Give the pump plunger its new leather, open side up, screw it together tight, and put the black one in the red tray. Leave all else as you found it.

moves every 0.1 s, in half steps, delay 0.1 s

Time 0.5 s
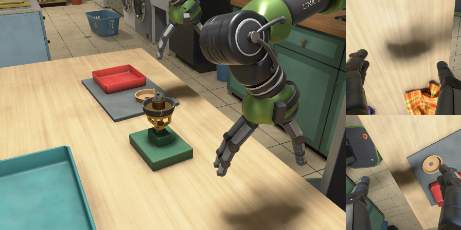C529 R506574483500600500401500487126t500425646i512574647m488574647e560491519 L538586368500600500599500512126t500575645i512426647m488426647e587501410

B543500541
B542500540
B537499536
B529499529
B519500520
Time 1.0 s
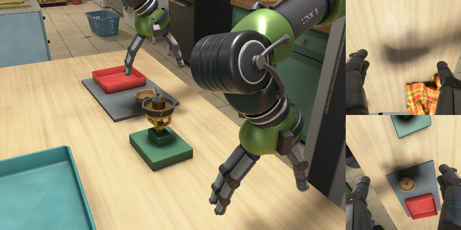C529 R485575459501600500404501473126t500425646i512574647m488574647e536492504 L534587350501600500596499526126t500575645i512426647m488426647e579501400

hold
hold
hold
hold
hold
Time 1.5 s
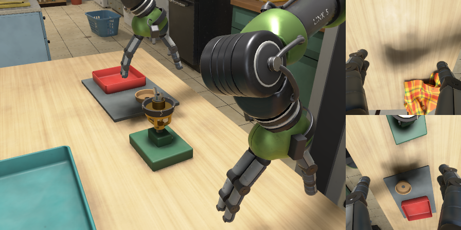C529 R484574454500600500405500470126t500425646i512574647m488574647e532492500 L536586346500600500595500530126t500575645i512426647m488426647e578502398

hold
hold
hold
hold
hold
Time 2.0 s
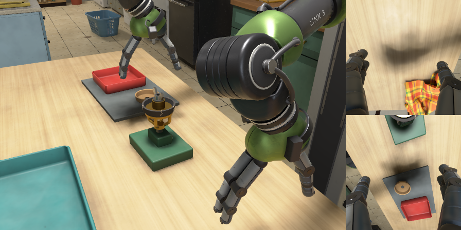C529 R483575453500600500405500470126t500425646i512574647m488574647e531492499 L535587346500600500595500530126t500575645i512426647m488426647e577501397

hold
hold
hold
R493502505495490504500t500508500i500492500m500492500 L492498518489488511500t500491500i500509500m500509500
R484504509489480511500t500512500i500488500m500488500 L486494538480474524500t500488500i500512500m500512500
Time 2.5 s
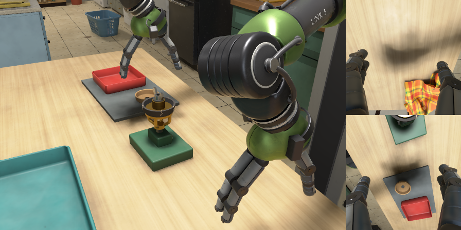C529 R483574453500600500405500470126t500425646i512573647m488573647e531492499 L535587346500600500595500530126t500575645i512426647m488426647e578501397

R471508514482462518500t500511500i500489500m500489500 L474486567474456537500t500489500i500511500m500511500
R460508519478446524500t500510499i500490499m500490499 L462474585479442543500t500489499i500511499m500511499
R458506524477432529500t500502500i500499500m500499500 L452460598490432543500t500489500i500511500m500511500
R459502526480422530500t500512501i500491501m500491501 L447450602504428540500t500489500i500511500m500511500
R465498530484416528500t500502500i500499500m500499500 L443442602516428534500t500488500i500512500m500512500
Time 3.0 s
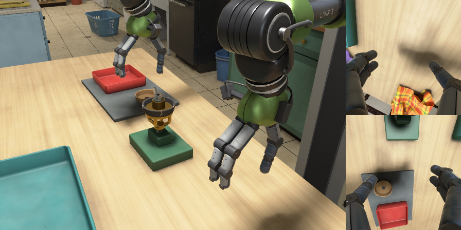C529 R476576456488598484422480440103t500439646i512559647m488559647e535497504 L527582361478596481574529561094t500556646i512445647m488445647e592513414

R471494534490412528500t500511501i500491501m500491501 L443438602525428529500t500488500i500512500m500512500
R480492541497410525500t500499499i500500499m500500499 L441434603531430522500t500489500i500512500m500512500
R490490548503408523500t500506500i500496500m500496500 L441432603535430516500t500488500i500512500m500512500
R496488554510408518500t500496499i500502499m500502499 L441432603538428508500t500488500i500512500m500512500
R502488558513410516500 L440436601538428502500t500492500i500507500m500507500
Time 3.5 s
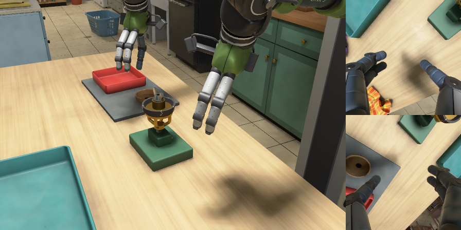C529 R470575463487594469480467408089t500448646i512553647m488553647e544505512 L514569382471594483526525593060t500539646i512462647m488462647e598516422

R505488559519412514500 L438446602536426494500t500493499i500506499m500506499
R508488560522412512500 L437458602534426488500t500497500i500503500m500503500
R508488562528412510500 L437472602532424484500t500493498i500505499m500505499
R508490562531410507500 L438484602528426480500t500485496i500512498m500512498
R507490558533412506500 L441492596521428478500t500497500i500502500m500502500
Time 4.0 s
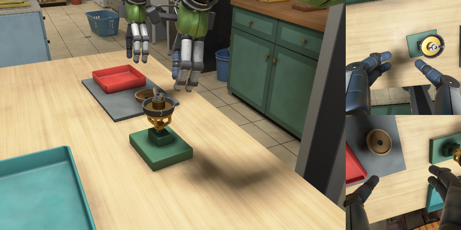C529 R471573476497598478545482413094t500444646i512555647m488555647e552511520 L501560403484599494472501596042t500529645i512471646m488471646e594515424

R504492550533414506500 L446494590515432479500t500504502i500499501m500499501
R503496538528426506500 L457498572510446483500
R502498525523442503500 L470498552505460487500
R501498513513464501500 L483498531503478492500
Li500499500m500499500
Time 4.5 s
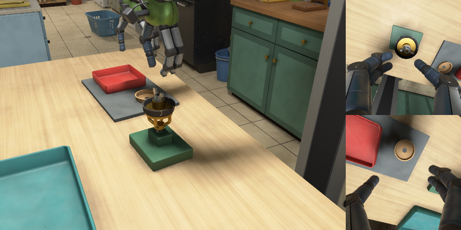C529 R471572485500600499585499448094t500444645i512555647m488555647e558514524 L491559419499600500435500576041t500530646i512472647m488472647e587514427

hold
hold
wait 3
R503498503 L504498500
hold
hold
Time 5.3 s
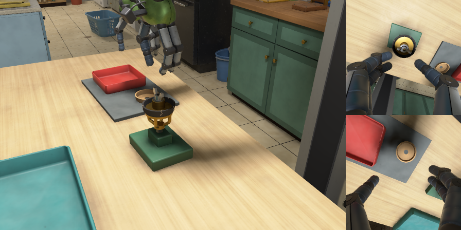C529 R471572485500600500587500452094t500444645i512555647m488555647e559514524 L490559420500600500434500575042t500530646i512471647m488471647e586513427

hold
R503498501 L503498501
Re499506498 L503496501e497504499
Re499514498 Le496514500
Re497524499 L503498501e495522498
Re497526499 Le493524499
hold
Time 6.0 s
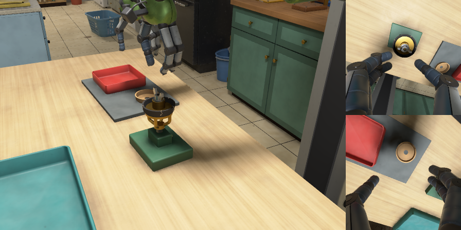C529 R471572486500600500587500452094t500444645i512555647m488555647e559516524 L491559420500600500434500575042t500530646i512471647m488471647e586515427

hold
hold
L503500501
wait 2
L504502500
L514518498
L529538497
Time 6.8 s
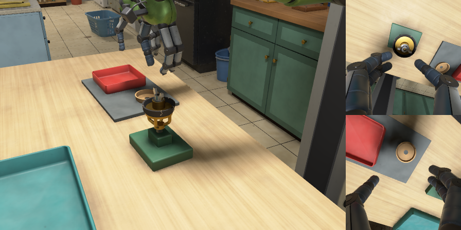C529 R471572486500600500587500452094t500444645i512555647m488555647e559519524 L491559420500600500434500575042t500530646i512471647m488471647e585517427

L541560494
L543572495
L535570496
L521558498
L508536499
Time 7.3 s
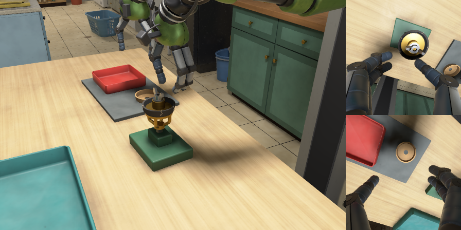C529 R471572486500600500587500452094t500444645i512555647m488555647e559519524 L498571419500600500434500575042t500530646i512471647m488471647e593520428

hold
hold
L503500501
hold
hold
L489498509498502501500
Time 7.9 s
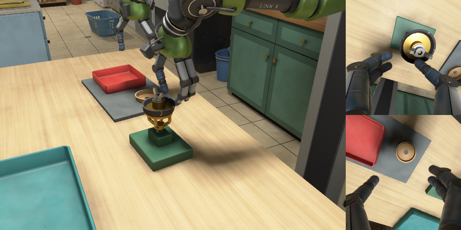C529 R471572486500600500587500452094t500444645i512555647m488555647e559519524 L498576419500600500434500575042t500530646i512471647m488471647e594520429

L472498516498504501500
L450496506498508501500
L441496483500510500500
L460496450501510502500
L493496425501510502500
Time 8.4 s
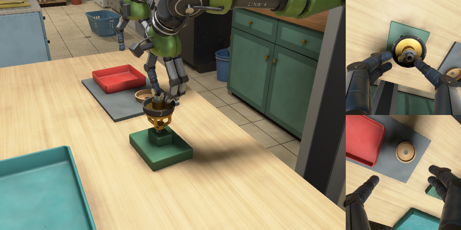C529 R471572486500600500587500452094t500444645i512555647m488555647e559519524 L492576420500600499437501577042t500530646i512471647m488471647e587518427

L541498437501510502500t500500499
L573498472500510500500t500498499
L570498527500510500500
L543498567499510498500t500496499
L488498574499510498500t500497500
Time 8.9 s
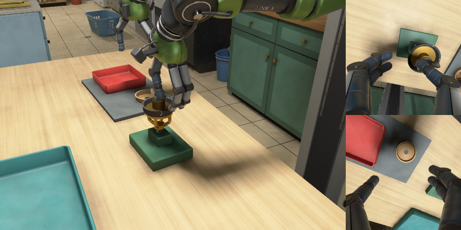C529 R471572485500600500587500452094t500444645i512555647m488555647e559519524 L497575411499600500443499582044t500532645i512471647m488471647e590519425

L440500553499510498500
L422498500500510500500
L436498451500510500500t500503501
L486496426501510502500t500503500
L538496430501510502500
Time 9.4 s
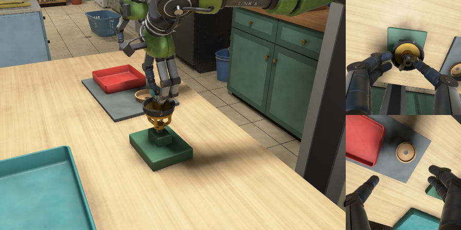C529 R471572486500600500587500452094t500444645i512555647m488555647e559518524 L489575417500600500449500586041t500529645i512471647m488471647e581516425

L574496475500510500500
L578496526498510501500t500498500
L538498566498510501500t500497500
L489500578500510500500t500498500
L440500549499510498500
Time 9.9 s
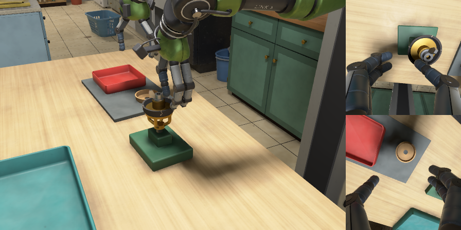C529 R472571485500600500587500452094t500444645i512555647m488555647e559519524 L498575413499600499455500589041t500529645i512471647m488471647e589518426

L418500502499510498500
L441498451500510500500t500503501
L483496423501510502500t500503501
L540496436501510502500
L575496471501510502500
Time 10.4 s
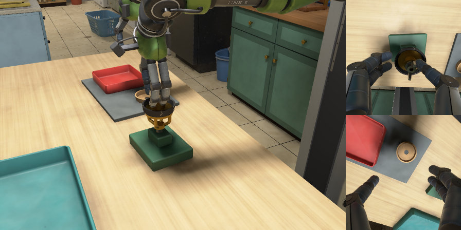C529 R471572486501600500587499452094t500444645i512555647m488555647e559519524 L487575415500600499462501592043t500531646i512471647m488471647e577513423

L572496526500510500500
L544498568499510498500t500497499
L487498577499510498500
L438500554499510498500
L422498500500510500500
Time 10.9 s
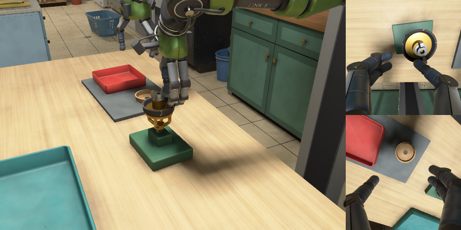C529 R472571485500600500587500452094t500444645i512555647m488555647e559519524 L497574416499600500469500595040t500528645i512471647m488471647e585517425

L437498453500510500500
L487496427501510502500t500502500
L539496432501510502500
L574496475500510500500
L577496524500510500500t500497500
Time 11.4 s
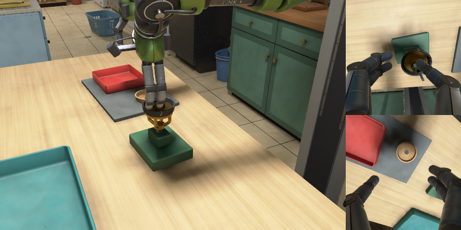C529 R471572486501600500587499451094t500444645i512555647m488555647e559519524 L488575410500600500477500597045t500533646i512471647m488471647e575512421

L538498564499510498500
L489500578499510498500t500499500
L451500553499510498500
L436500518500510500500
L448498489500510500500t500502501
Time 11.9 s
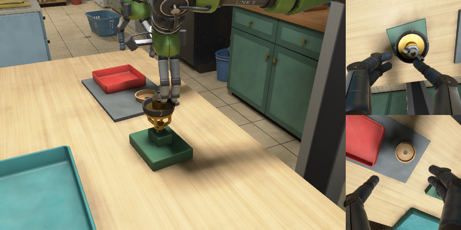C529 R472571485500600500587500452094t500444645i512555647m488555647e559519524 L493574418500600500483500599040t500528645i512471647m488471647e579515424

R502500499 L467496479501510502500t500502501
L489496483
hold
hold
hold
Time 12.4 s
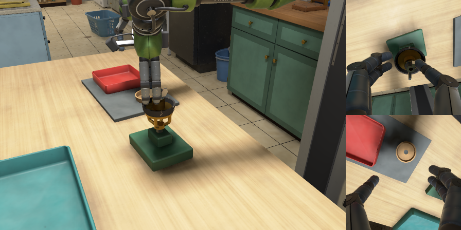C529 R471572485500600500587500452094t500444645i512555647m488555647e559519524 L486574416500600500489500599042t500530646i512471647m488471647e571510422

hold
L500500500
L503502507
L510504518
L519506529t500494500i500505500m500505500
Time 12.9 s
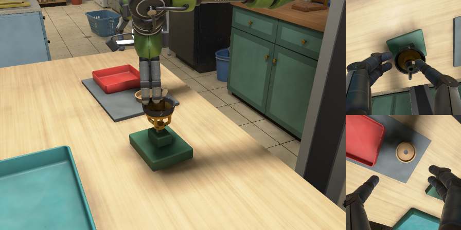C529 R471572485500600500587500452094t500444645i512555647m488555647e559519524 L485574416499600500489500599042t500530646i512471647m488471647e571510422

L526510532
L527512528t500487500i500512500m500512500
L518510516t500487500i500512500m500512500
Lt500488500i500512500m500512500
Li500506500m500506500
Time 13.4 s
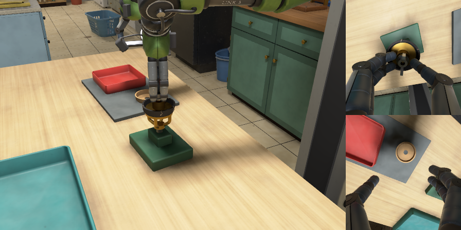C529 R471572486500600500587500452094t500444645i512555647m488555647e559519524 L490576421499600500489500599021t500519646i512481647m488481647e576513425

Lt500499500i500501500
Lt500495497i500504498m500503498
Lt500493497i500505498m500504498
Lt500492497i500506498m500505498
hold
L503498501
R503498497501498502500 L503494501t500493497i500506498m500505498
R509496475501492502500 L503490501
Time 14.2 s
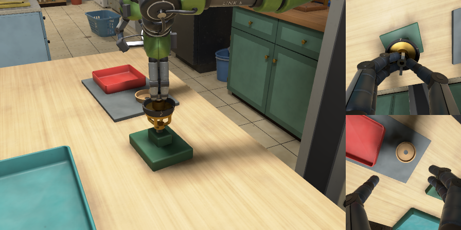C529 R471572485500600500587500452094t500444645i512555647m488555647e559519524 L490576422499600500489500599010t500513645i512485647m488486646e576513425

R518496445500486500500 L504482498t500491497i500507498m500506498
R527494413500478500500 L508464492
R533492393500472500500 L514452481500496500500t500490496i500508497m500508497
R535490381500468500500 L532458452500490500500
R537490376500466500500 L551474420500484500500
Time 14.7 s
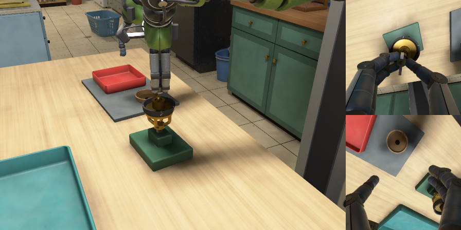C529 R475571473500600500593500462094t500444645i512555647m488555647e559518520 L490571420499600500489500599009t500512645i512485647m488485647e577514425

R539492375500466500500 L568488398499478498500
R539492375498466501500 L572492387500476500500
R537492376498468501500 L576494386499476498500
R536496379498472501500 L574494387500476500500
R535500381498476501500 L572494387499476498500
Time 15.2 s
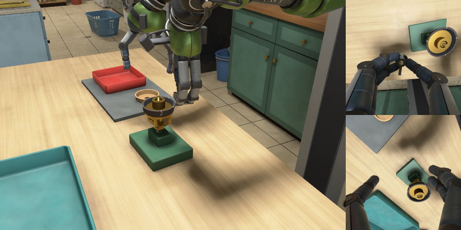C529 R483570446499600501599501486094t500444645i512555647m488555647e557514509 L503568400499600500474500597009t500511645i512485647m488485647e587517420

R534506388497482499500 L569494391497476499500
R529510408 L562494405497478499500
R523510430 L552494422498482501500
R515506459500498500500 L535496453
hold
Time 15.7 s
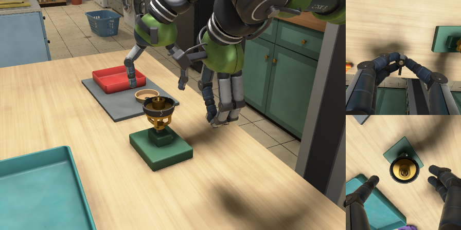C529 R490571422500600500600500498094t500444645i512555647m488555647e554506495 L518567376499600500457500590009t500511645i512485647m488485647e593518416

L506498498499498498500
hold
hold
hold
hold
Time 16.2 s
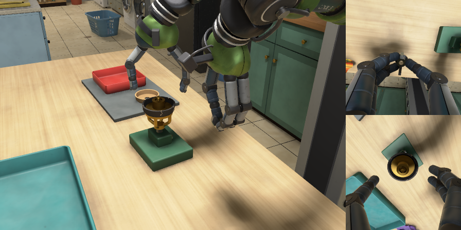C529 R490572421500600501600500499094t500444645i512555647m488555647e554505493 L520567374500600500456500590009t500511645i512485647m488485647e593518415

R502512504
R500528504498502501500
R498544505
R498550505
R500550504
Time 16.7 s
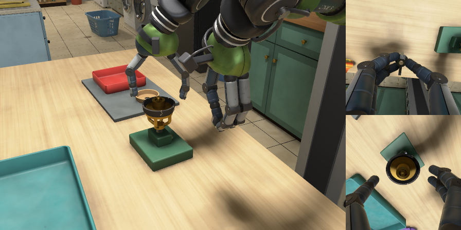C529 R490577421500600500600500498094t500444645i512555647m488555647e554505493 L520567374500600500456500590009t500511645i512485647m488485647e593518415

R502542504t500504500i500496500m500496500e491494489
R501530502t500512500i500488500m500488500
R501518502t500512500i500488500m500488500
R502508504t500512500i500488500m500488500
Rt500501500i500499500m500499500
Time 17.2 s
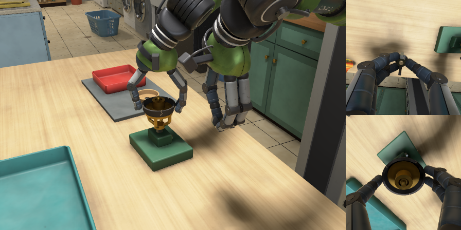C529 R489585421500600500600500498074t500454646i512545647m488545647e552503491 L520567374500600500456500590009t500511645i512485647m488485647e593519415

Rt500504500i500497500m500497500
Rt500508500i500494500m500494500
Rt500512499i500491500m500491500
hold
Rt500512498i500490499m500490499
hold
hold
R502498504
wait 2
R502472504
R502446506
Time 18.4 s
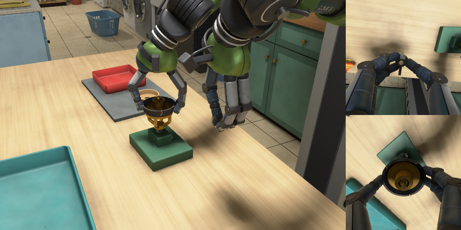C529 R490585421500600500600500498068t500457645i512542647m488542647e552503491 L520567374500600500456500590009t500511645i512485647m488485647e593519415

R499418509
R492410518
R474430548
R454460578
R441488603
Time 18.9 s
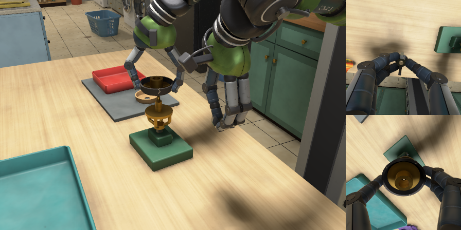C529 R488571424499600500600501498068t500457645i512542647m488542647e554507496 L520567374500600500456500590009t500511645i512485647m488485647e593519415

R433502610
R435520609
R438534606
R442552600
R448568593
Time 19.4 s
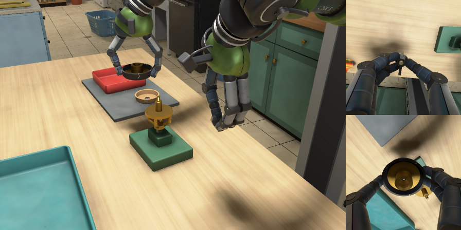C529 R475572444500600500600500498068t500457645i512542647m488542647e552512508 L519567374500600500456500590009t500511645i512485647m488485647e593519415

R452582583
R456592577
R459596569
R463594563
R470580554
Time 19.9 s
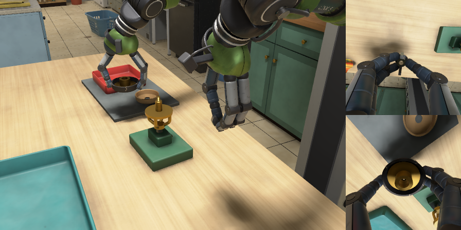C529 R463591463500600500600500498068t500457645i512542647m488542647e548512513 L520567374500600500456500590009t500511645i512485647m488485647e593519415

R478562542
R487536527
hold
hold
hold
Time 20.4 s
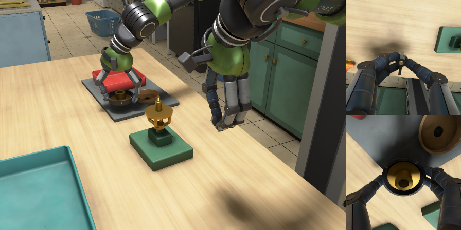C529 R458604471500600500600500498068t500457645i512542647m488542647e541509513 L519567374500600500456500590009t500511645i512485647m488485647e593519415

hold
R500514500
R499530498
R500538500
R503532501499498498500t500509500i500493500m500493500
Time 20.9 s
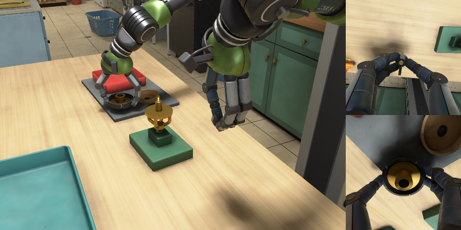C529 R458607471500600500600500498068t500457645i512542647m488542647e539508512 L520567374500600500456500590009t500511645i512485647m488485647e593519415

R505520502t500503500i500498500m500498500
R505508502t500499500i500501500m500501500
R505502502t500498500i500502500m500502500
Rt500497500i500503500m500503500
Rt500496500i500505500m500505500
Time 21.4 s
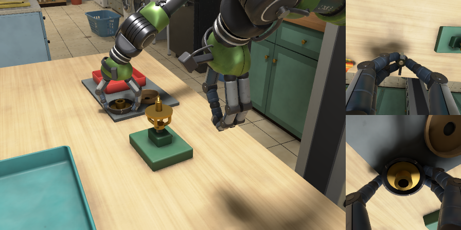C529 R458611471501600500600499499071t500455645i512543646m488543646e533502508 L520567375500600500456500590009t500511645i512485647m488485647e593519415

Rt500488500i500514500m500514500
Rt500490500i500516500m500515500
Ri500515499m500515499
R507500506i500510499m500510499
R506494504
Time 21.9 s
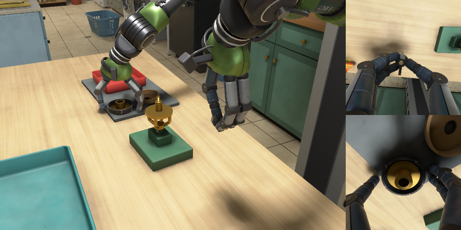C529 R458611470501600500600499499097t500444645i512558646m488559646e533502508 L520567374500600500456500590009t500511645i512485647m488485647e593519415

R504480505m500500501
R502456504i500497500m500494500
R512438512i500494501m500493501
R536436535i500494501
R563450558
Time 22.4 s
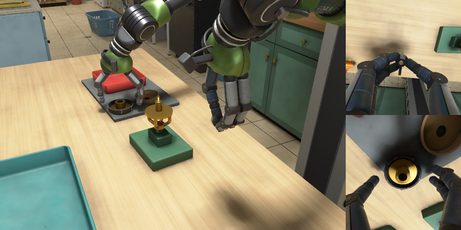C529 R458604471500600500600500499097t500444645i512558646m488557646e540508512 L520567374500600500456500590009t500511645i512485647m488485647e593519415

R584474576
R586492581m500499500
R578502572i500499500
R557504554
R533504532
